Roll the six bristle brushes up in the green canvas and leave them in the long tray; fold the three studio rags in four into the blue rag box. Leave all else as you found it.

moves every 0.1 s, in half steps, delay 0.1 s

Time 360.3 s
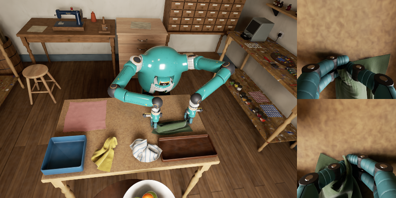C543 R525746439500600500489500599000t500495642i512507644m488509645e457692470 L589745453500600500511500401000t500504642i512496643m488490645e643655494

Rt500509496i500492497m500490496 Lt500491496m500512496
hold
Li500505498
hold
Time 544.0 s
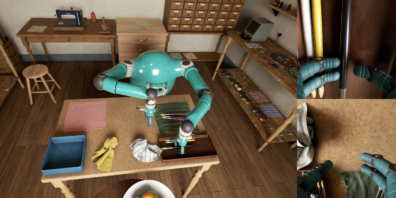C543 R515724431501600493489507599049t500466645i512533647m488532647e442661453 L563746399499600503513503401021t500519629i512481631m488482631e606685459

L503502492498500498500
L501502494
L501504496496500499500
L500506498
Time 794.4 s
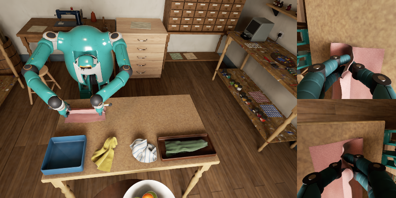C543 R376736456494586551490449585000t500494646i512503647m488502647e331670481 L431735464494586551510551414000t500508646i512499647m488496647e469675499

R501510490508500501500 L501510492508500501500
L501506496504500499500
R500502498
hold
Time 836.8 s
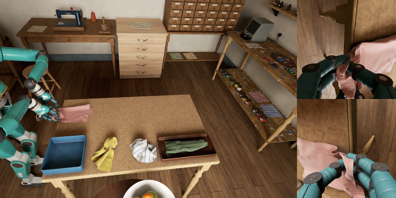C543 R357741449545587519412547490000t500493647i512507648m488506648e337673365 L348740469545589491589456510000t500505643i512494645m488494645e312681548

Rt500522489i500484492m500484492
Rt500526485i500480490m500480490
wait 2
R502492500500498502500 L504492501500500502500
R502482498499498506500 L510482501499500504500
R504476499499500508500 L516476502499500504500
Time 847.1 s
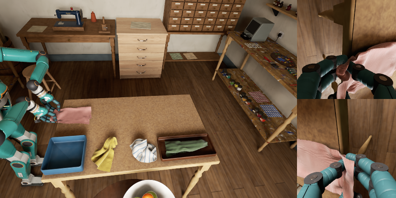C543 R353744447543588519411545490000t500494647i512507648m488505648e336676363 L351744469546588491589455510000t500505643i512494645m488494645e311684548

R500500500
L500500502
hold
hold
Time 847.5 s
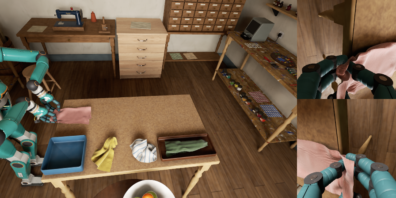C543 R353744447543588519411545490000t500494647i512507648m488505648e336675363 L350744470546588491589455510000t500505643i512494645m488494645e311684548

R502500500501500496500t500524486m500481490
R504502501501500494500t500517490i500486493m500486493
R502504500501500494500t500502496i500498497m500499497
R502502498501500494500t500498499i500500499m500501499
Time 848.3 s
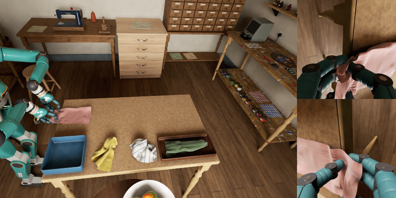C543 R354745447550584520415552490007t500487645i512512646m488511646e335677363 L350744470546588491589455510000t500505643i512494645m488494645e311684549

R504502502501500492500t500495500i500505500m500505500
R504502501501500494500t500496500i500504500m500504500
R504502499t500497500
R506502499500500502500t500497500i500504500m500504500
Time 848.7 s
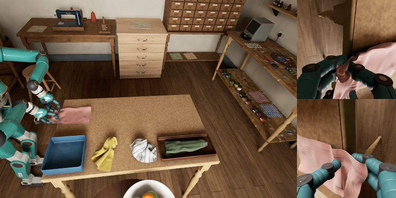C543 R355745448553582520418556491019t500481645i512517646m488517646e335679364 L350744470546588491589455510000t500505643i512494645m488494645e311684549

R506502501499500504500
R506502501499500504500t500497500i500503500m500503500
R504504501499500504500
R506502501499500504500t500497500i500503500m500503500
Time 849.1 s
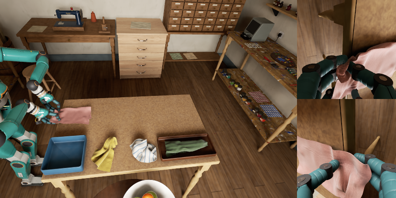C543 R356746448551583520416554490026t500478645i512521647m488521646e335678364 L351744470546588491589455510000t500505643i512494645m488494645e311684549

R506502501499500504500
R506502501499500504500t500499500i500501500m500501500
R504504502499500506500
R502504502499500508500
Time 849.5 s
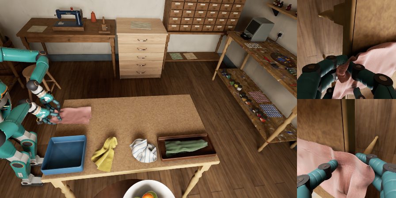C543 R357747448548586519414550490030t500476645i512523647m488523646e335678364 L350744470546588491589455510000t500505643i512494645m488494645e311684549

R502504500499500508500m500499500
R502504498499500510500m500500501
R502506500499500510500t500504499i500497499m500498499
R502504500499500508500t500507498i500494499m500495499
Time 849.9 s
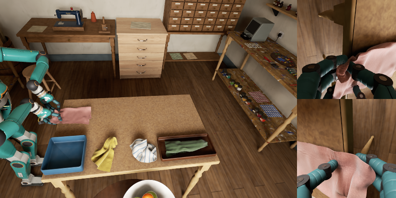C543 R358747448543588519411545490030t500476645i512523647m488523647e336677364 L350744470546588491589455510000t500505643i512494645m488494645e311684549

Rt500507498
R498504500
R498504500500500502500i500499500
Rt500502500m500500501
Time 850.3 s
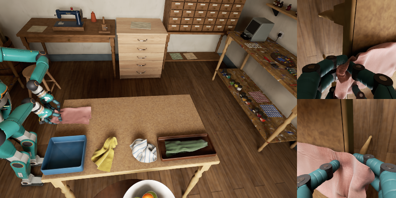C543 R358748448541589519410543490021t500480644i512517646m488518646e336676364 L350744470546588491589455510000t500505643i512494645m488494645e311684549

R496504499i500501500m500501500
Rt500501500
R498504500499500504500t500500501i500502500m500502500
R502504500t500498501i500505501m500504501
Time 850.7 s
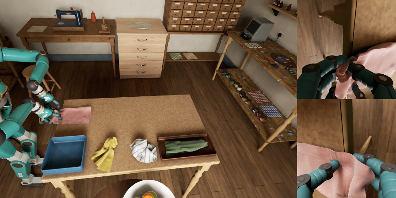C543 R358747448540590519410543490023t500479645i512518646m488519646e336676364 L350744470546588491589455510000t500505643i512494645m488494645e311684549

R504504501499500506500t500496501i500506501m500505501e503490504
R504504501499500506500t500494501i500506501m500505501
R506504501499500506500t500493500m500504500
R506504501499500506500t500493501i500504500m500503500
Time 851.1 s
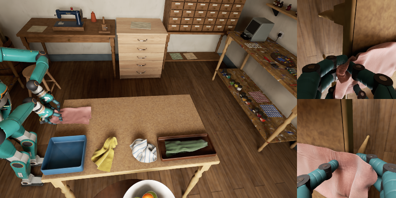C543 R358747448537591519409539490030t500477645i512524647m488524647e336675364 L350744470546588491589455510000t500505643i512494645m488494645e311684549

R506504499499500506500t500493501m500503500
R504502501499500506500t500493501i500503500m500503500
R504502501499500506500t500494501
R504502501499500506500t500494500i500503500m500503500
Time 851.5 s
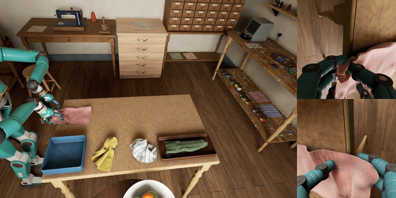C543 R359748448533593518407536490040t500470645i512527647m488527647e337674365 L350744470546588491589455510000t500505643i512494645m488494645e311684549

R506500501497500506500i500502500m500502500
R506502501497500506500t500495500i500503500m500502500
R506502501499500506500m500502500
R504500499499500506500t500498500
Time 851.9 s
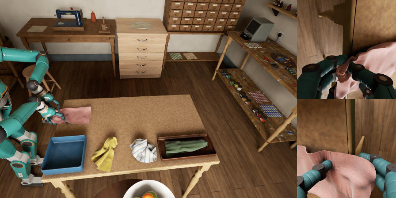C543 R360748448529594517406532489047t500466645i512530647m488529647e337673366 L350744470546588491589455510000t500505643i512494645m488494645e311684549

Ri500499500m500499500
Rt500504499i500496499m500496499
Rt500509499i500493499m500493499
Rt500511498i500492498m500491498
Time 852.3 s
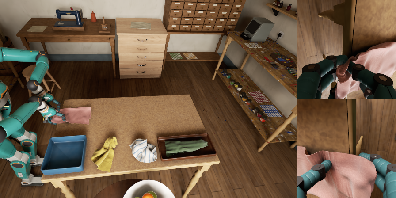C543 R361748448528595517405530489046t500466645i512528646m488528646e337673366 L351744470546588491589455510000t500505643i512494645m488494645e311684549

Rt500509499i500494499
Rm500496500
Rt500502501i500499501
Rm500500501
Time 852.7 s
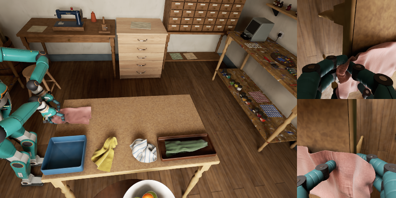C543 R361747448528594517405530489032t500473645i512522646m488521646e337673366 L350744470546588491589455510000t500505643i512494645m488494645e311684549

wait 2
R502504502500500502500t500499500i500503500m500503500
R504504501499500504500t500497500i500507500m500507500
R504504501t500493501i500510501m500511501
Rt500494501i500507500m500508500
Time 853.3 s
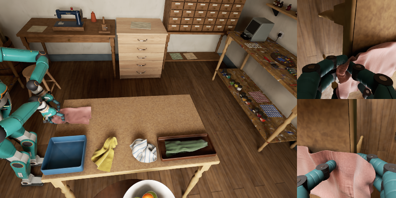C543 R361747448527595517405529489036t500473644i512526646m488525646e337673366 L350744470546588491589455510000t500505643i512494645m488494645e311684549

R502500500501500494500t500492501i500506500m500506500
R502498500502500486500t500493501i500503500m500503500
R500496500502500482500
R498494500502500482500t500499500i500501500
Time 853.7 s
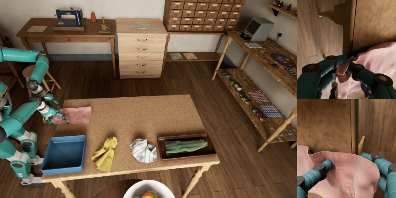C543 R361747448531593517406534489050t500466645i512532646m488532646e337673365 L351744470546588491589455510000t500505643i512494645m488494645e311684549

R498492500502500482500i500501500m500501500
R498494502502500482500i500499500m500499500
R496496499502500488500t500506499i500495499m500495499
R494498499501500494500t500513497i500490498m500490498
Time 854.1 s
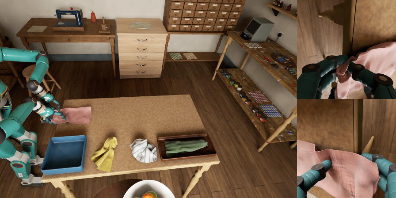C543 R362745448544588519412546490052t500464646i512533646m488533647e336675364 L351744470546588491589455510000t500505643i512494645m488494645e311684549

R496498499501500496500t500501500i500499500m500499500
R494498501501500496500t500500501i500500501m500500501
R494498501501500496500t500503500i500497500m500497500
R496498499501500496500t500504501i500496501m500496501
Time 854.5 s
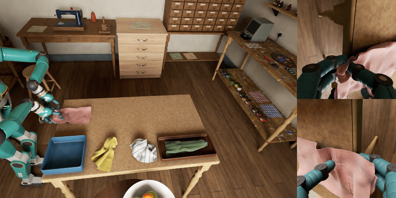C543 R360745448548586519414550490043t500469645i512529646m488529646e336676364 L351744470546588491589455510000t500505643i512494645m488494645e311684549

R496498499t500502500i500499500m500499500
R494498499501500496500t500507499i500495499m500495499
R494496499t500501500i500499500m500499500
R494498499501500496500t500506499i500495499m500495499
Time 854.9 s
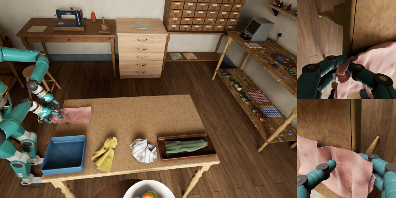C543 R359744448550584519415552490032t500475645i512525646m488524646e336676364 L351744470546588491589455510000t500505643i512494645m488494645e311684549

R496496499501500496500t500502501i500497501m500497501
Rt500503500i500498500m500498500
R496498499t500499501i500501501m500501501
R496500499t500504500i500496500m500496500
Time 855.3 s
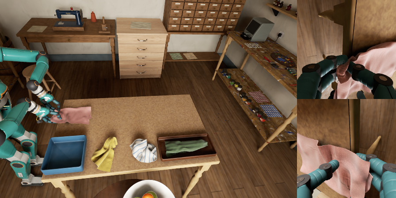C543 R358743448552583520416554490026t500478645i512522646m488522646e336676364 L350744470546588491589455510000t500505643i512494645m488494645e311684549

R496500499500500502500
R494500501t500505500i500495500m500495500
R496500501500500502500t500504500i500495500m500495500
R496500499500500502500t500504500i500496500m500495500e502492502
